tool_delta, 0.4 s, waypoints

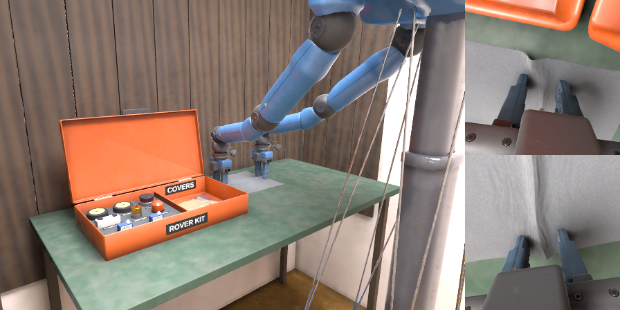R 142 478 1542, 0 100 0, -64 0 77, 39. L -49 478 1384, 0 100 0, -64 0 77, 39. Base. Camera 492, 0 24 97, 100 -1 0

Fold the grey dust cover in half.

R500500501500500500494 L500500501500500500494 B500500500
